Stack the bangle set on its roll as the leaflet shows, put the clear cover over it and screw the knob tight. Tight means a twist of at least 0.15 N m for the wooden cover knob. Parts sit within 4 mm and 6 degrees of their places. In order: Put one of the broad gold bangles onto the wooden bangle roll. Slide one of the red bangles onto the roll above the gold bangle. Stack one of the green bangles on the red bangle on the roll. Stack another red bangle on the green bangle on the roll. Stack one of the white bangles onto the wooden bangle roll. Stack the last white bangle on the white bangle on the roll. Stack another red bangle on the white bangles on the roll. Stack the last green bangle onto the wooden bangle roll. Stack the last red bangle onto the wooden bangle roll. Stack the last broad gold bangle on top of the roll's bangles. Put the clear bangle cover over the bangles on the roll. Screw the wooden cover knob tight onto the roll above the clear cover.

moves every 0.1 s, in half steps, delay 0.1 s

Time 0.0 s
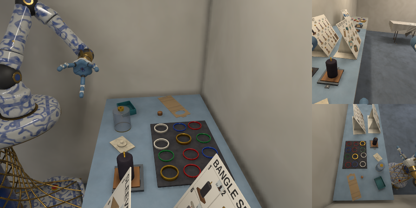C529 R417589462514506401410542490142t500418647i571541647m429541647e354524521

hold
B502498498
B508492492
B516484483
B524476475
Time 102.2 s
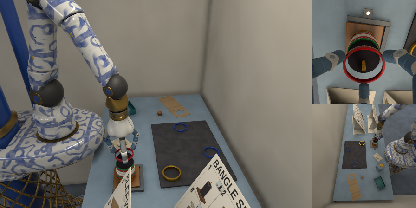C529 R468632401500600500596500472063t500460647i534520647m465520647e421507422

R498506501i496498499m503497500
R498508501
R500508500
hold
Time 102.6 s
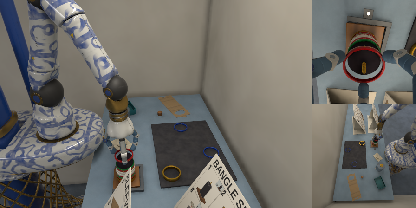C529 R468634401500600500596500472063t500460647i534520647m465520647e422508422

hold
hold
R500506500
R500512500
R500516500
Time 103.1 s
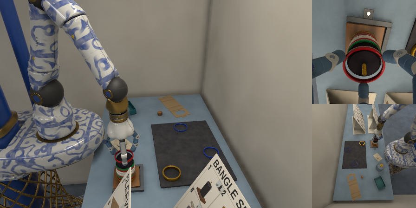C529 R468635401500600500596500472063t500460647i534520647m465520647e422508422

R500516500
R500522500
R500524500t500502499i498498499m503499499
R500516500t500501500i499499500m501500500
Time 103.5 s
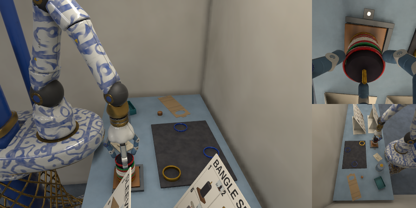C529 R468639401500600500596500472063t500460647i534520647m465520647e426509421

Rt500499500i501500500m499500500
R500500500t500499500i501501500m499500500
Rt500498500i502501500m498501500
Rt500497500i502501500m497501500
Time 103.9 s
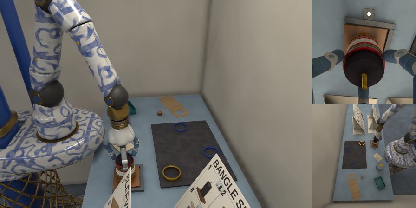C529 R468641401500600500596500472066t500459647i535521647m464520647e428510420

Rt500496500i504502500m496502500
Rm498502500
hold
hold
hold
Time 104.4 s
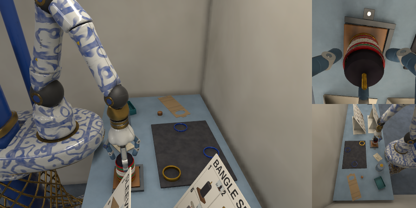C529 R468641401500600500596500472074t500455646i539523647m461522647e428510420

hold
R500488500
R500470500t500499500m499501500
R501444502500498500500
R507426501499496498500t500498500i502501500
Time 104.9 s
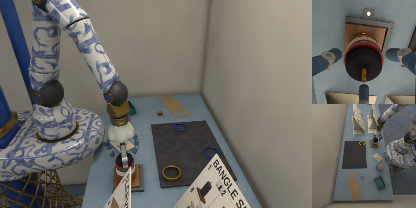C529 R468636401500600500596500472074t500454646i539523647m461523647e425509421

R528420501496490493500m499501500
R549428502495482487500m499501500
R562458505491478480500
R563488506488478475500t500499500i501501500m499501500
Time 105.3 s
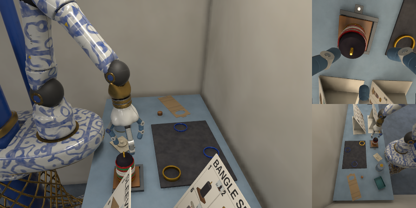C529 R475621401508600498598492481077t500453646i541523647m460523647e414506425

R560510506486480471500
R557520505486480471500t500498500i502501500m498501500
R563532506488476475500
R572538506490474485500
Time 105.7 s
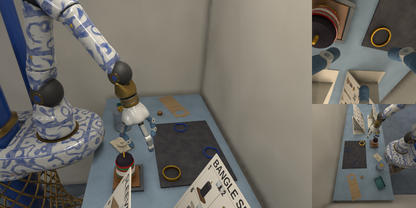C529 R490624402530595491595470500081t500451646i542524647m458524647e418506425

R573544503495474503500
R565548503499476519500
R556550501504478528500
R549554502506480531500
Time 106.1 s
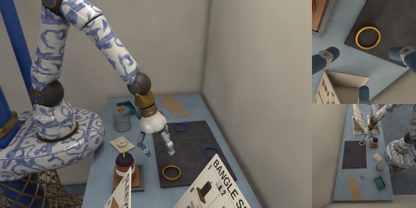C529 R503633403524597493596478516082t500451646i542524647m458525647e432511422

R539562501506484531500
R532568500507486528500
R519562501503492519500
R509550500502498508500
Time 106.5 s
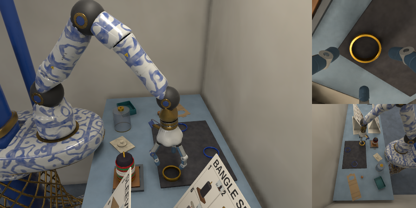C529 R510646403502600500596498527082t500451646i542524647m458525647e451524417

R500526500
R500508500
hold
hold
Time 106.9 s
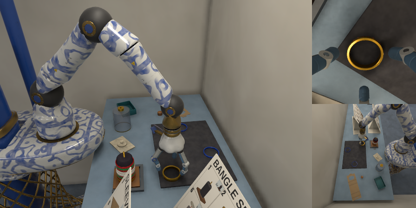C529 R511651403500600500596500527082t500451646i542524647m458525647e457528415

R501518502t500503500i497498500m503498500
R502534504t500505500i493496499m506496499
R502542504t500502500i498499500m502498500
R500540504t500499500i501501500m498501500
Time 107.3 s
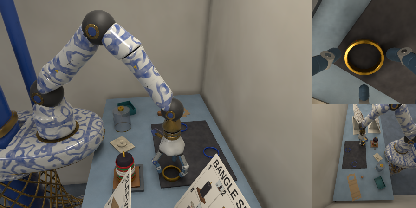C529 R511657404500600500596500527073t500454647i538522646m462522646e460532415

R499530503m497502500
R500520500i502501500
R500510500
hold
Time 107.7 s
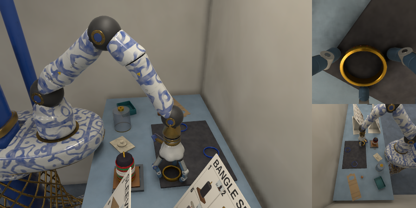C529 R511661404501600500596499527078t500453646i541523646m459524647e462534414

hold
Rt500503500i498499500m502499500
Rt500505500i496498500m504497500
hold
Rt500505500i496497500m504498500
R500502500t500505500i496497500m504498500
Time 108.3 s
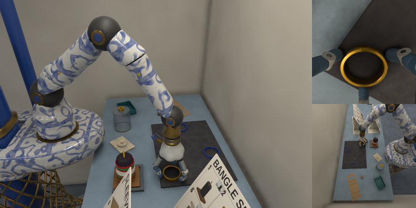C529 R511661404500600500596500527071t500457646i538522646m462521647e462534414

Rt500505500m504498500
Rt500501500i499500500m501500500
Rt500504499i495497499m505497499
Rt500505499i492496499m508496498
hold
Rt500506499i492495499m508496499
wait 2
R500492500
R498478501
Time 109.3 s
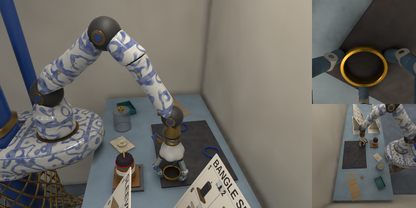C529 R511661404500600500596500527067t500459646i536521646m464521647e462534414

R496452500499500494500
R493432499498504488500
R486422499495508478500
R479426500493512472500
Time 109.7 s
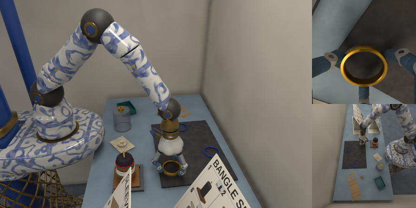C529 R510652404505600499596495526067t500459646i536521646m464521647e456528416

R472430499494516469500
R467434498497520470500
R457438496498522471500
R447440495500522475500
